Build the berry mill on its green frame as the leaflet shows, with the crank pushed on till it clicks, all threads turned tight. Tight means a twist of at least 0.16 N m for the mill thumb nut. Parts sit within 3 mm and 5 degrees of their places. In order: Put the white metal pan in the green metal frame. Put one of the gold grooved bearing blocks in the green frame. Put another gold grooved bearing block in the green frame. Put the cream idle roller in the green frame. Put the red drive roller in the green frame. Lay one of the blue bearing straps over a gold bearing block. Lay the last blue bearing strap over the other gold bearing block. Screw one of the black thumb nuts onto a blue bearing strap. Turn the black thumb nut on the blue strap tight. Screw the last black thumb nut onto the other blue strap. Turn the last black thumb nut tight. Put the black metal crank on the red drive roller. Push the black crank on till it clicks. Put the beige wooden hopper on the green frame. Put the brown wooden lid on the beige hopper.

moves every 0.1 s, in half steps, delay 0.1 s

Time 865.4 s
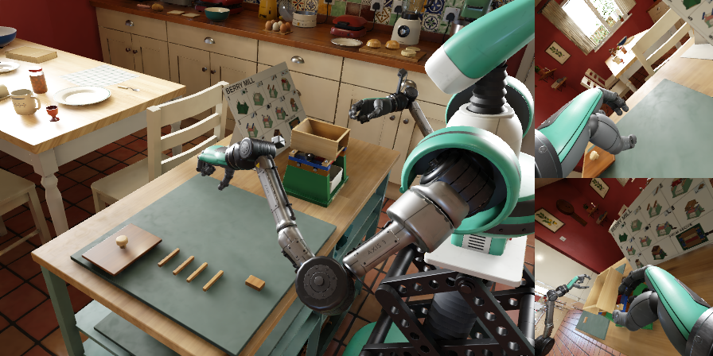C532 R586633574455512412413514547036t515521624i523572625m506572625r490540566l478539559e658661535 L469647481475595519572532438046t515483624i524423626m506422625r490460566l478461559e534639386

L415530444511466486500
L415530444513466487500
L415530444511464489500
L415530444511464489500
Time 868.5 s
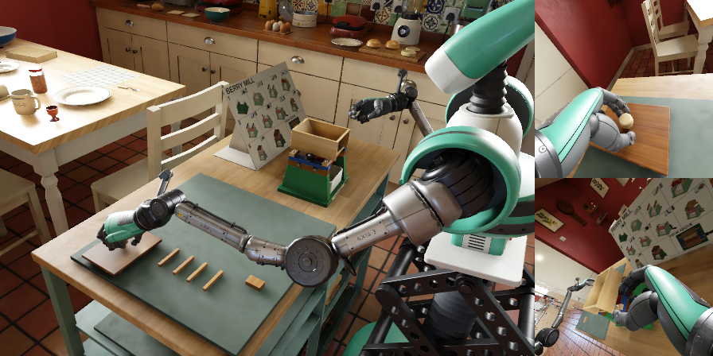C532 R586633574455512412413514547036t515521624i523572625m506572625r490540566l478539559e658661535 L419673448483594530599514509030t515475624i524431626m506430626r490460566l478461559e529637401

Lt500497500i500500499m500505499
Lt501495499i499505499
Lt502483495i499510497m500507497r500500497l501500498
Lt502476491i498514496m500511495
L500494500t502481494i499510497m500508497r500500497l501500497
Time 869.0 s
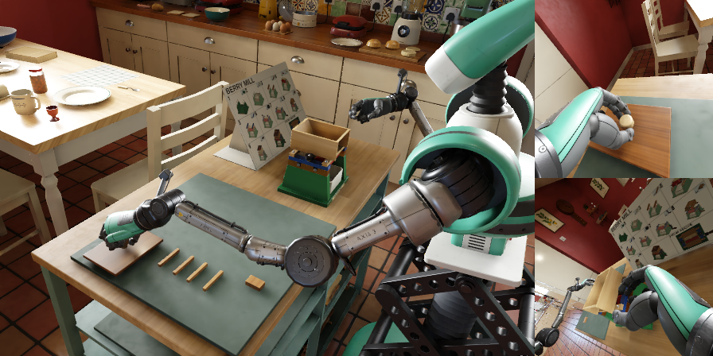C532 R586633574455512412413514547036t515521624i523572625m506572625r490540566l478539559e658661535 L419673448483594529599514509021t515471624i524436626m506435625r490460565l479461558e529637401

L500484500t502480494i498512497m500510497r500500497
L500464500i498512496r500500497l501500498
L500444497t502479493r500500497l500500498e490484487
L500440497t502480493r500500497l500500498
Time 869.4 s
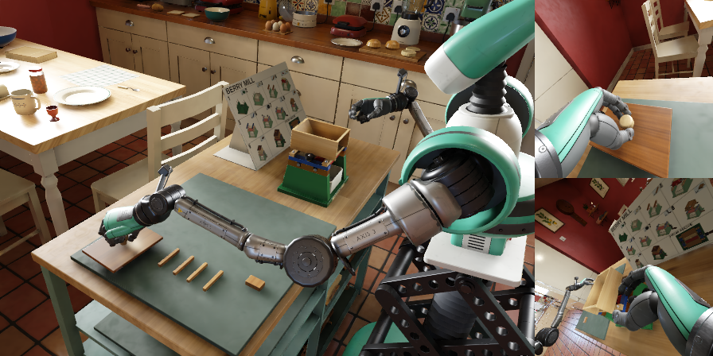C532 R586633574455512412413514547036t515521624i523572625m506572625r490540566l478539559e658661535 L419669448484594530599514509020t515471624i524437626m506436625r490460561l479461556e529637401

L501454499
L501472501t502481494i498510497m499509496r500499497l500499498
Lt502482495i498509498m499508497l500499498
Lt502483495
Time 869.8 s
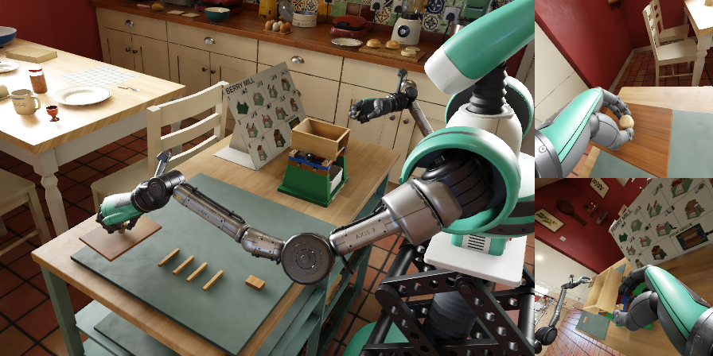C532 R586633574455512412413514547036t515521624i523572625m506572625r490540566l478539559e658661535 L419661448483594530599514509020t515471624i524437625m506436625r490459558l479460553e527634399

Lm500507497r500499499l500499498
Lt502485495i499508497
L504494501500502500500t502488497i499507498m500505498r499499499l500499499
L511484506500506500500t501489497i499506498r499499499
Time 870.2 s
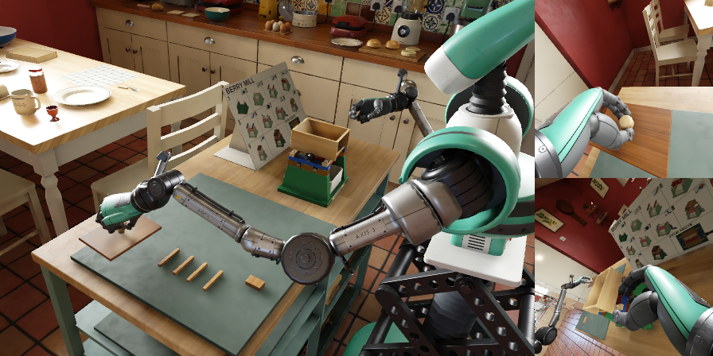C532 R586633574455512412413514547036t515521624i523572625m506572625r490540566l478539559e658661535 L419661448484594530599514509020t515471624i524437626m506436625r490458557l478459551e527634399

L523468514500512500500t502485496i499507498m500506498
L537450525500520500500t502483495i499509497m500507497
L551434536500526500500t502481495i499510497m500508497r500499500
L561424543499530499500t502482495
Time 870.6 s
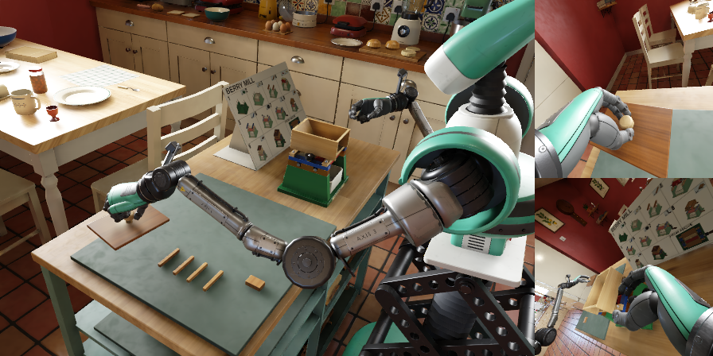C532 R586633574455512412413514547036t515521624i523572625m506572625r490540566l478539559e658661535 L425654452487594531599514499020t515471624i524437626m506436625r490458556l478458551e528634397

L567424546499534499500
L568424550499536499500t501484495i498509497m500507497
L571428550499536499500t501486496i498508498m500507498
L574432553500536500500t501487497i498507498m500506498
